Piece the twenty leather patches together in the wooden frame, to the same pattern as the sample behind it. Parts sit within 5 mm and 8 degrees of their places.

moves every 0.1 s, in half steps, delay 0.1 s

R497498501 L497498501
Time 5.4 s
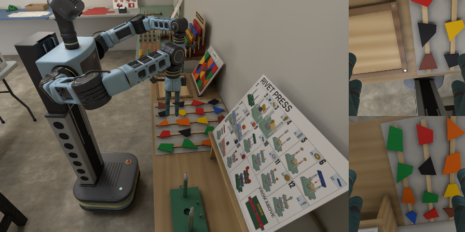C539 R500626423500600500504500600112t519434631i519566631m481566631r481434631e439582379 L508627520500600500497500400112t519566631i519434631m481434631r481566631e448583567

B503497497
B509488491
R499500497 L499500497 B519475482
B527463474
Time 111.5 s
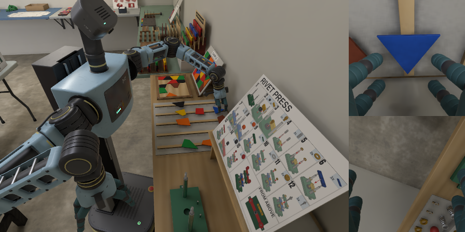C539 R458630312499600500586500550112t519434631i519566631m481566631r481434631e390609302 L571678490523597502493500600054t518535631i519465631m481465631r481535631e496603528

L502520501
L497514501
L496504500t500495500i500505500m500505500r500495500
hold
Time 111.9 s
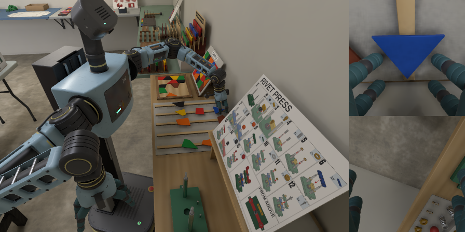C539 R458630312499600500586500550112t519434631i519566631m481566631r481434631e390609302 L572682490523597502493500600054t518535631i519465631m481465631r481535631e497604527

L496498500t500495500i500505500m500505500r500495500
Lt500495500i500505500m500505500r500495500
L497490501t500495500i500505500m500505500r500495500
L497480501t500499500i500501500m500501500r500499500
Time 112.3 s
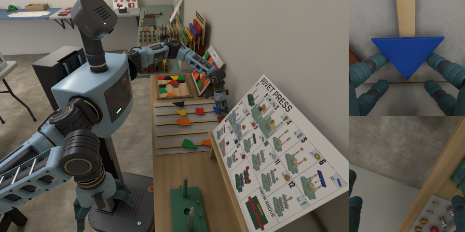C539 R458630312499600500586500550112t519434631i519566631m481566631r481434631e390609302 L572682490524597502493500600045t518530631i519469631m481469631r481530631e497604527

L483468510500498500500t500498499i500504499m500502499r500498499
L459460523500496500500
L427462546500494500500t500496499i500505499m500503499r500497499
L398472567500490500500m500502500r500498500
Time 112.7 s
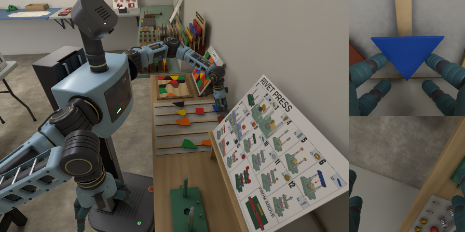C539 R458630312499600500586501550112t519434631i519566631m481566631r481434631e390609302 L570678491524597502492500600041t518528631i519471631m481473630r481527630e494603529

L378484584500488500500
L369494593499484502500
L370498600499482502500
L373500604499480502500e343516538
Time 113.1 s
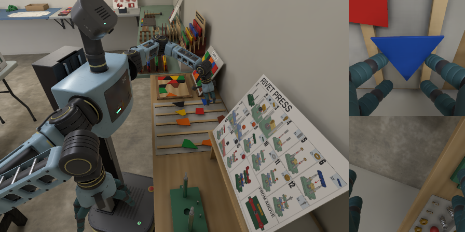C539 R458630312499600500586500550112t519434631i519566631m481566631r481434631e390609302 L552674503524597503486500599040t518528631i519471631m481475630r481525630e476604541

L375502609499480502500e341516524
L380502613499480502500e341516508
L383502616501478503500e347516494
L387500621501478503500
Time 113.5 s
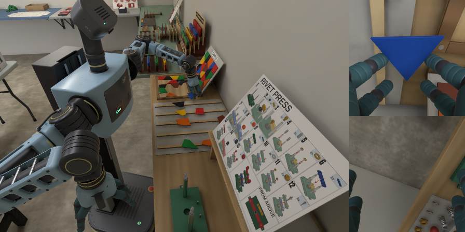C539 R458630312499600500586501550112t519434631i519566631m481566631r481434631e390609302 L532674520524597505476501597040t518528631i519471631m481475630r481525630e450607546

L392500625501478503500
L395502628501478503500
L401502634502480501500e398498464
L406502638502480501500e415502465
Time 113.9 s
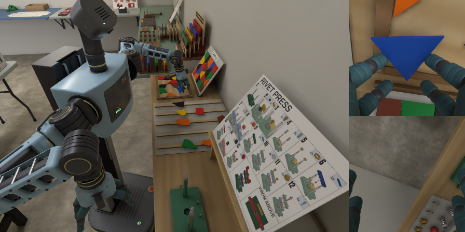C539 R458630312499600500586500550112t519434631i519566631m481566631r481434631e390609302 L517674538523597508466501594040t518528631i519471631m481475630r481525630e427607542

L412500638500482500500e435502469
L416502640500482500500e458502477
L426506633502484501500e472506483
L436514620502488501500
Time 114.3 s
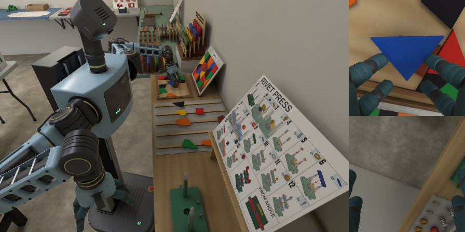C539 R457630312500600500586500550112t519434631i519566631m481566631r481434631e390609302 L500675563522597510455501589040t518528631i519471631m481475630r481525630e416608537

L452522593502492501500
L471526561
L486524531
L494514513502498501500
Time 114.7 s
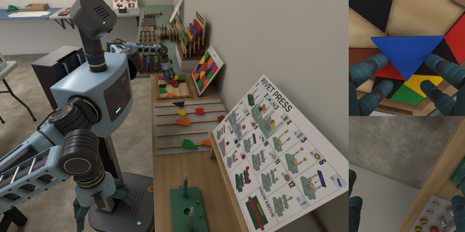C539 R457630312500600500586500550112t519434631i519566631m481566631r481434631e390608302 L491677580521597511450501587040t518528631i519471631m481475630r481525630e414609536

hold
hold
L501500498
hold
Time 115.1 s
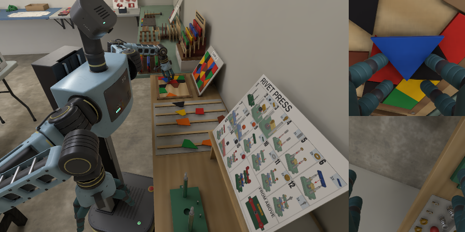C539 R458630312500600500586500550112t519434631i519566631m481566631r481434631e390608302 L490679581521597512449500586040t518528631i519471631m481475630r481525630e415609536

hold
L504502502
L505502502500502500500
L505504502
Lt500498500i500503499
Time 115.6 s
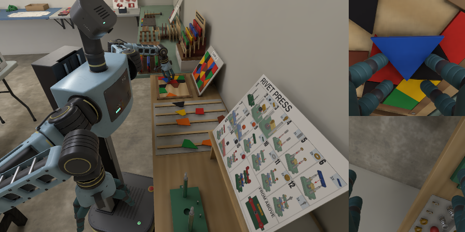C539 R458630312500600500586500550112t519434631i519566631m481566631r481434631e390608302 L491680582521597512450500586040t518528631i519471631m481475630r481525630e415610537

Lt500499500i500501500
Lt500501500i500499500m500499500r500501500
Lt500503500i500497500m500496500r500504500
Lt500505500i500495500m500494500r500506500
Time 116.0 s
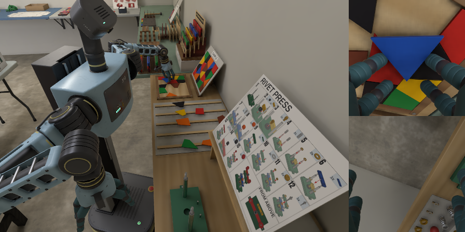C539 R458630312500600500586500550112t519434631i519566631m481566631r481434631e390608302 L491680582521597512450500587043t518529631i519470631m481475630r481525630e416610537

Lt500506500i500494500m500493500r500508500
Lt500504500i500497500m500494501r500506501
hold
hold
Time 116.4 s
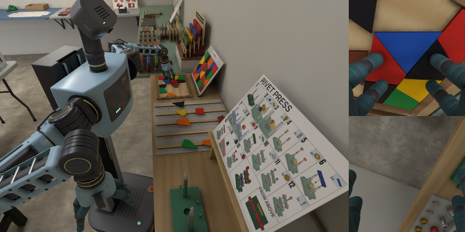C539 R458630312500600500586500550112t519434631i519566631m481566631r481434631e390608302 L491680582521597512450500587053t518534631i519465631m481467631r481533631e416610537

L499486497r500501500
L502476490i500501500
L514468464499502502500
L528472432498506505500e501488503
Re501502498 L544480395497510507500e509490504
